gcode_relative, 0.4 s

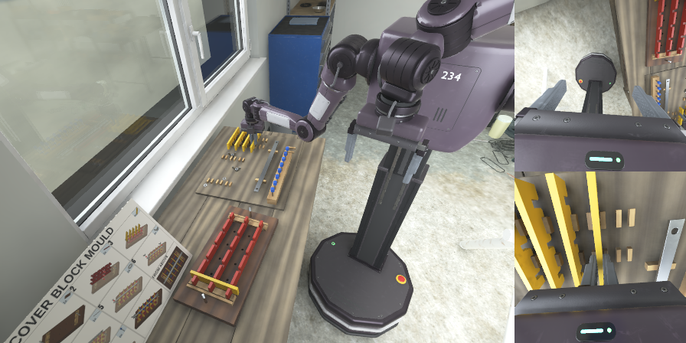R -25 -684 43, 0 0 -100, -34 94 0, 8. L 376 -24 479, 0 0 -100, 0 -100 0, 110. Base. Camera 854 46 854, -58 -47 -66, -60 80 -5

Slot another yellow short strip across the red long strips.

T1 G91 G1 X1.2 Y0.0 Z10.6 A0.0 B0.0 C0.0 S0.0
